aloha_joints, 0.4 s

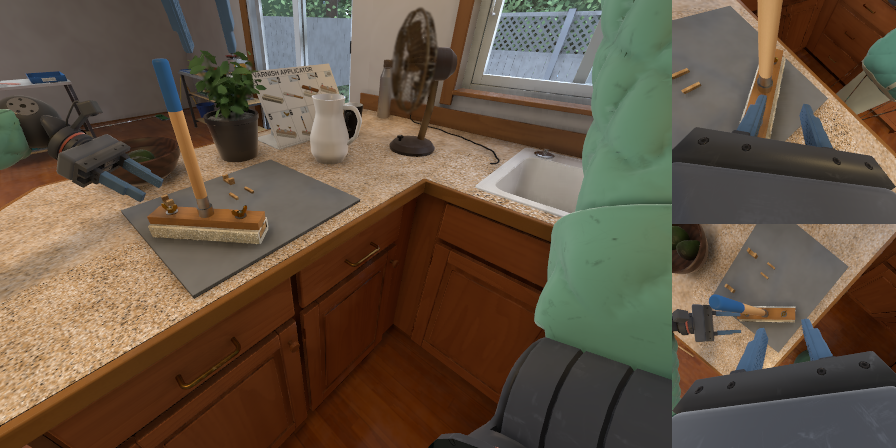R joints 152 39 -117 114 -67 88 90, 632 -164 390, 38 -19 -91, -44 -90 0, 48. L joints 88 32 -77 88 -41 83 -70, 759 -17 145, -51 -64 -58, -79 62 1, 48. Torso joints 542. Base. Camera 136 -50 408, 68 -46 -57, -55 -83 0
[1.536, 0.561, -1.347, 1.540, -0.708, 1.448, -1.227, 0.43, 2.660, 0.683, -2.039, 1.991, -1.175, 1.544, 1.566, 0.44, 0.542, 0.000, 0.000, 0.000]

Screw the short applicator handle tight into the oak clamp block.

done
